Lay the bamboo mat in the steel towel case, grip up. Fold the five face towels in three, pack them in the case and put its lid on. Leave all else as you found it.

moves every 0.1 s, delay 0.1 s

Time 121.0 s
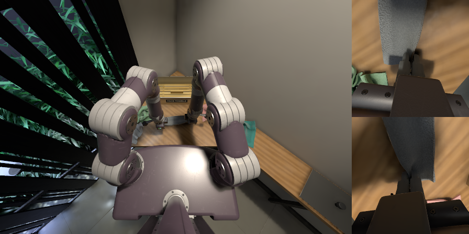C563 R526711347496599514488486598007e529584335 L478711338504599514513513402007e474584323 E500563

R500473505 L500474507
R500470508 L501471510500501500500
R501468510501501500500 L501468514501501500500
R502466512 L501466517
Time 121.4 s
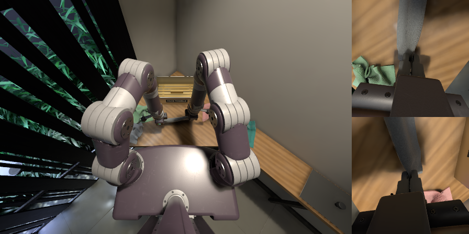C563 R526700349496599514488486598007e531574331 L478700341504599514512513402007e472574320 E500563

R503466515502501500500 L502466520502501500500e493478485
R503468517 L502468522502501500500e493482486
R502473517502501500500 L501473523502501500500
R502477519502502500500 L501477525502502500500
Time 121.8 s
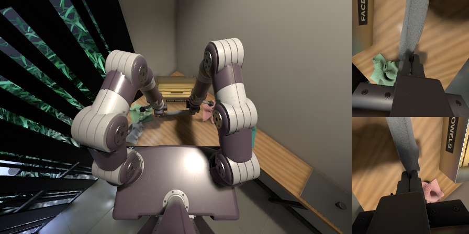C563 R527686355496599516490484598007e535562326 L479686349504599516511516402007e470564314 E500563

R502481522503502501500 L500481528503502501500
R502482525504503501500 L500482531504503501500
R501483527504503501500 L500483533505503500500
R501485529504503501500 L501485534505503500500
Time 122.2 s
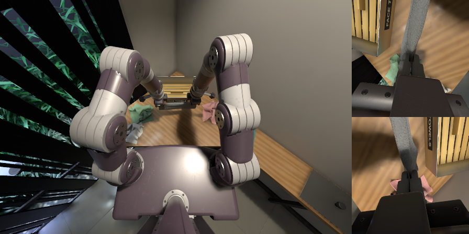C563 R527678365495598520493480598007e537559323 L479678361504598519508519402007e468562314 E500563

R500488530504503501500 L500488535505503500500
R500491531505503501500 L500491537505503500500
R500494532505503501500 L500494537506502500500
R501497533506502501500 L500497535506501500500
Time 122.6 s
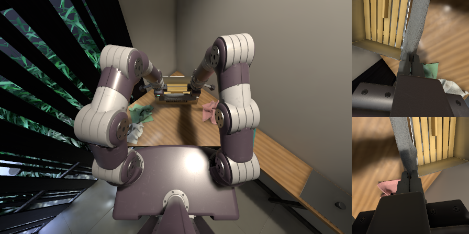C563 R527673378495597525497474597007e538559324 L478673376505597525504525403007e467564318 E500563

R501498534507501501500 L500498535507501500500
R501498535508500501500 L500498536508500500500
R500498536508500501500 L500498536508500499500
R500499535507500500500 L500499535508500499500
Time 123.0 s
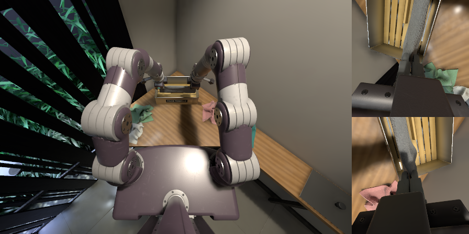C563 R527672392494594533499467594007e539565328 L478672392505594533503533406007e467569323 E500563

R500499530506500500500 L500499529507500499500
R500499522505500500500 L500499521505500500500
R500498511 L500499510503500500500
L500499502
